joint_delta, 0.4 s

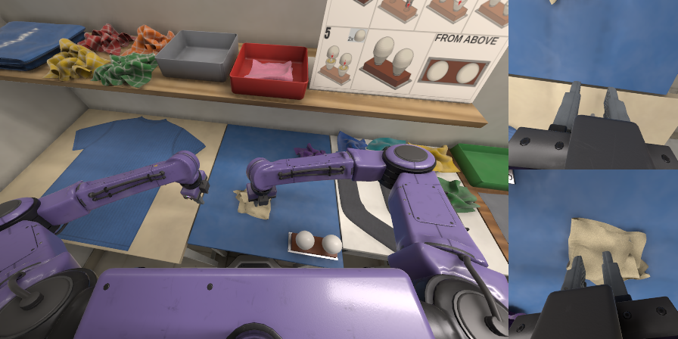R joints 81 26 77 114 -76 -94 -71, 367 -24 78, 0 -1 -100, -16 99 -1, 26. L joints 61 62 100 126 -79 -102 -6, 386 201 87, 0 -1 -100, -98 19 0, 34. Torso joints 753. Base. Head 0 57. Camera 120 0 695, 54 0 -84, 0 -100 0

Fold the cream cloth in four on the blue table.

R473444512465489490359500 L500500500500499501499500 B500500500 E501500
